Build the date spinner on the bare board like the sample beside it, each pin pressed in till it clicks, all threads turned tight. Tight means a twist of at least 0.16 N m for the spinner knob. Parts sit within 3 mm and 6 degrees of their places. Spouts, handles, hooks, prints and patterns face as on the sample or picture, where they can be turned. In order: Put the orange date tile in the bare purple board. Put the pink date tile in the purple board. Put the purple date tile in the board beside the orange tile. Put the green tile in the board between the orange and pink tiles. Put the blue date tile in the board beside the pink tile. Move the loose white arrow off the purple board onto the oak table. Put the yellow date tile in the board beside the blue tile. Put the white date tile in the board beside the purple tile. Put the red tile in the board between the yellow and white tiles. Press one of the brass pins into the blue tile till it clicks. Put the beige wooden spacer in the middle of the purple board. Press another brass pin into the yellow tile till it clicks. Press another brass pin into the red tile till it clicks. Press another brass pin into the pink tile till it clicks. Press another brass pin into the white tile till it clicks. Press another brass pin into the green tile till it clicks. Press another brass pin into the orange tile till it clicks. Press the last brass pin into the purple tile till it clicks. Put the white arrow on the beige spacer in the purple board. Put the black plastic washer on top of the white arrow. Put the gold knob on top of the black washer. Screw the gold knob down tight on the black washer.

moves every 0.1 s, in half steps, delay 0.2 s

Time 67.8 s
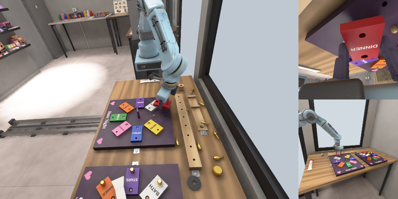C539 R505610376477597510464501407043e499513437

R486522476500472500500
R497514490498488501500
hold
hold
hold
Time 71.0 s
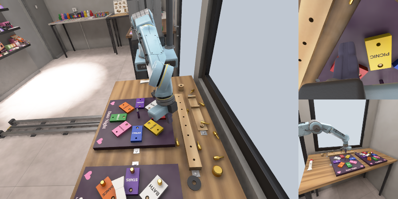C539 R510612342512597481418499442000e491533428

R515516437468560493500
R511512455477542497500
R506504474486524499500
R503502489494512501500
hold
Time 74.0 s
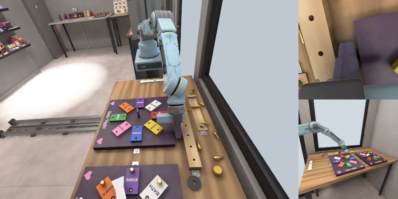C539 R516621333498584446400500503000e511534430

R500480496
R499478498
R500486500
hold
hold
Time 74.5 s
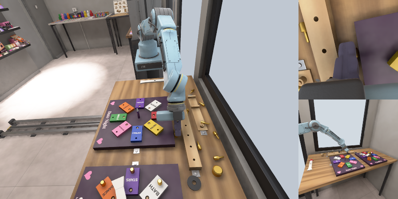C539 R516617333498584446400500503000e511532431

hold
R499500503505486502540
R502500508511470503540
R500496512516452505540
R504496516523434508540
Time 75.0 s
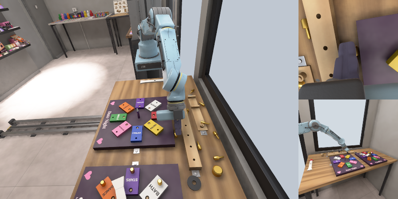C539 R516617334501586449400499496001e509531430

R502498520525428511528
R501496522522424515500
R499496523520420519500
R497496523518418524500
R498498524515416526500
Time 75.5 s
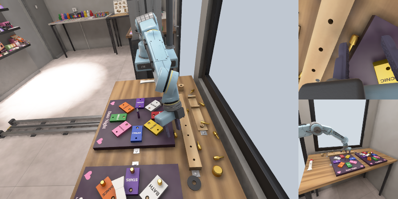C539 R517615339517595474423496436046e494536427

R498500524510412529500
R496504521505416529500
R498512513503440521500
R498518504501466513500
R497514499498486505500
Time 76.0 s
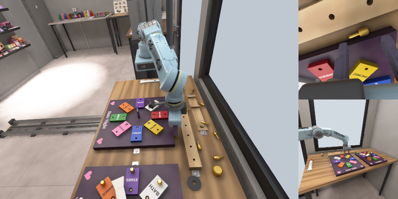C539 R516616345503600494492494401046e498544425

hold
R500498500500500500500
hold
hold
R500506500
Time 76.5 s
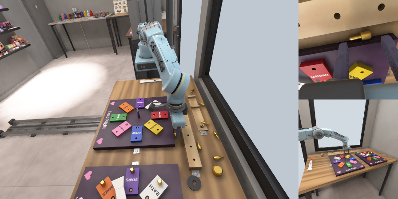C539 R515618345500600494502494400046e499545425

R499514498
R501522497
R502526499
R502524499
R499518498
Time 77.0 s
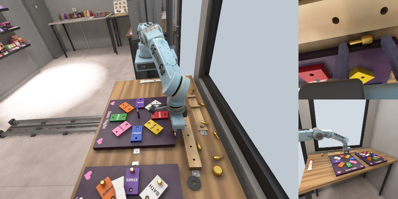C539 R515621344500600494502494400046e500548425

R499508498
hold
hold
R500500500500502500478
hold
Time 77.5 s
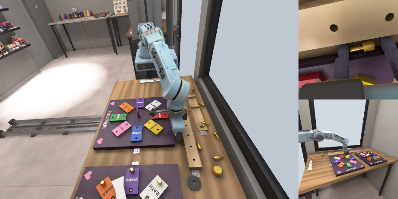C539 R515624344500600494502494400046e500551424

hold
hold
hold
hold
hold
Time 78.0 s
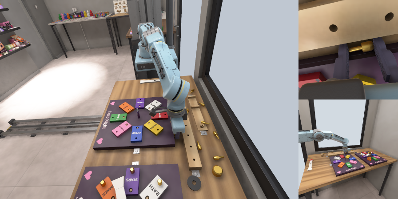C539 R515624344500600494501494400035e500551424

hold
R500484500
R500464500
R499442503
R498432508500506500500
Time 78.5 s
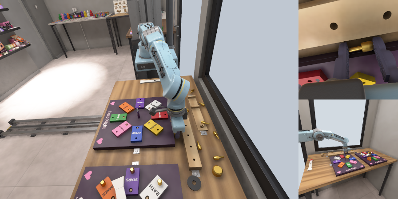C539 R515622344500600494501494400034e500550425

R492436527500522500500
R489444545500538500500
R485464559500552500500
R483488567500560500500
R482502577501566502500
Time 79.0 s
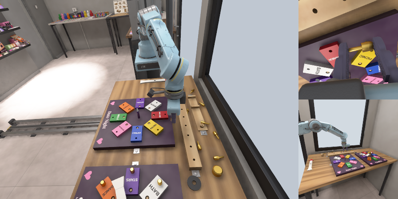C539 R514606351499600493481493402034e498530429

R481506584503572501500e526428543
R477508598502586499500e537428548
R473506610500594500500
R470508621500602500500
R472508624503606501500
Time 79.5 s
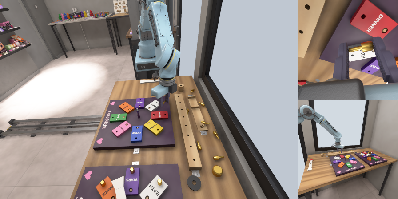C539 R508606375495600496421493439034e502508440

R473508623503604501500
R473518614503598501500
R479540592502580499500
R486556565500558500500
R492554534501532502500
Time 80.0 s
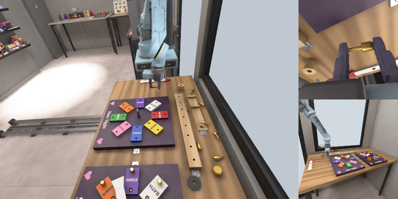C539 R500610408493600502405493530034e509493454

R498538513
R501520502
R500504500500500500500
hold
hold
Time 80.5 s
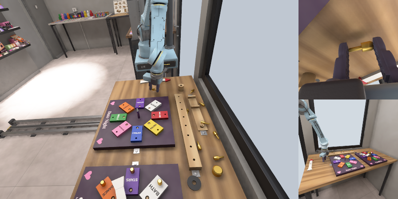C539 R499620414493600504413492549034e511497451

R500504500
R502510499
R502512499
R501512502
R501512502
R500512500
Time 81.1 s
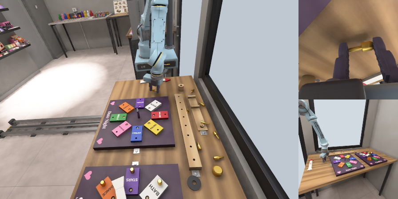C539 R499622414493600504413492549034e511499449

hold
R500502500
hold
hold
R500500500500500500510
R500500500500500500508
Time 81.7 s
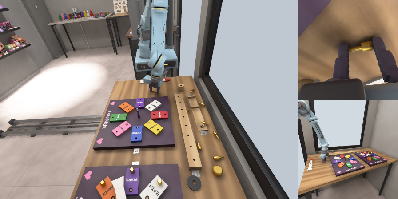C539 R499624414493600504413492549034e511500448

hold
hold
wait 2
R502486499
R502468499502502499500
R499454503509518492500
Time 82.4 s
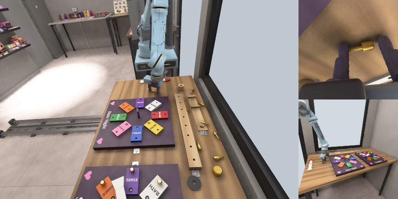C539 R499624414493600504413492549042e511500448

R497450506517538486482
R492470509525560475500
R490496510529578463500
R489510509527586455500
R491508508518588451500e396518479
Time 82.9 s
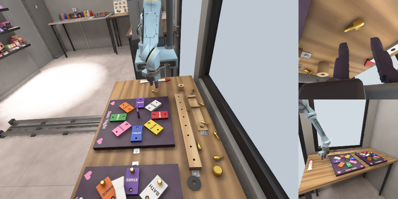C539 R498614416518597519441495580024e500496449

R490508506510588448500
R488508500504586450500
R487506498497576454500
R487504498491568459500
R485504497490560466500
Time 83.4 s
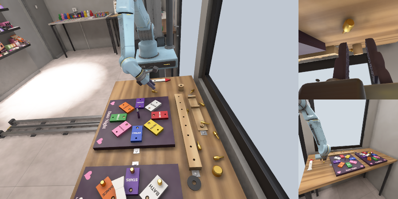C539 R496616417563578496508498600024e476499447

R488502500492544477500
R493504499494530485500
hold
R498502501499502498500
hold
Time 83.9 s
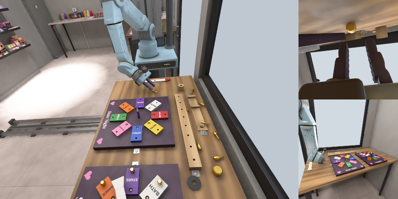C539 R493617416570560462549499587024e457504449

R500500500
R500504500
R500514500498498501500
R500522500
R500522500
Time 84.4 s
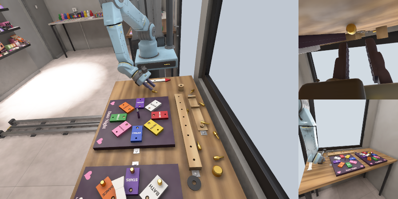C539 R493617417570560462548499588024e456505448

R501518502
R499510503
hold
hold
R500500500500500500482
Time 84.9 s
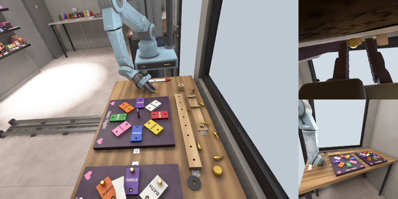C539 R493622417570560462548500588024e454510446

hold
hold
hold
hold
hold
hold
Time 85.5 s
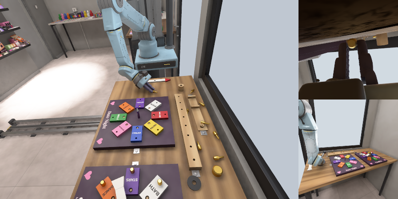C539 R493622417570560462548500588013e454510446

hold
R500484500
R502466499501498502500
R500446491503494505500
R497438479506490510500
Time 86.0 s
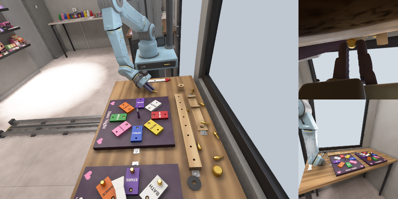C539 R493619417570560462548500588012e456506448

R494448457510480522500
R492464438512470533500
R487480425512466541500
R483486418512464546500
R485492412510460550500
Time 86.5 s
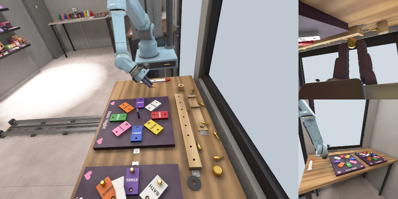C539 R492607408564573477533500594012e468495452

R480494399504456555500
R476492389500452560500
R475490383494450563500
R478492384489450561500
R476488380482450561500
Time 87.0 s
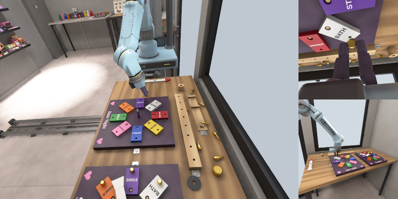C539 R486604382525597502493500600012e491503443

R476488380476450559500
R478486377472448555500
R481492377469450550500
R482518400470460540500
R487542425474468531500
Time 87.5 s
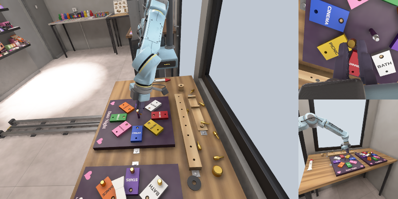C539 R479600349471594483447500585012e507523433

R494550457484482516500
R497542486494492506500
R497524499
R498510501
hold
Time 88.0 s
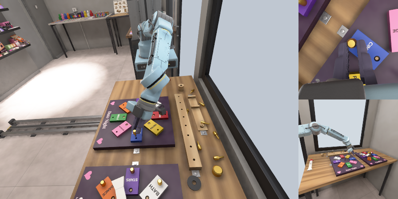C539 R476607331458580457428499570012e510537429

hold
hold
hold
R498502501
hold
hold
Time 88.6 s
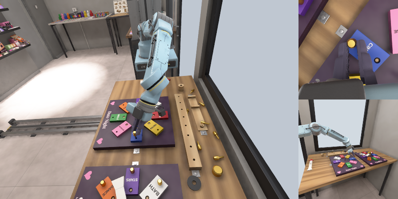C539 R476609331458580457428499569012e510538428

hold
R501504502497502499500
R501506502495502498500
R501510502
R498514501
R500520500
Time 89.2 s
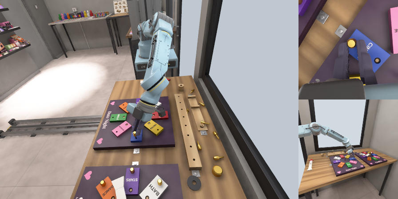C539 R476610332458580456429501570012e510538429

R500522500
R500524500
R500526500
R499528498
R499532498
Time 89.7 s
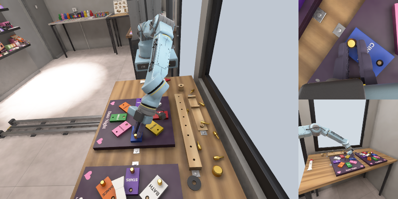C539 R476614332458579455429501570012e511541428

R497524499501500497500
hold
hold
R499514498
R499504498503500498510
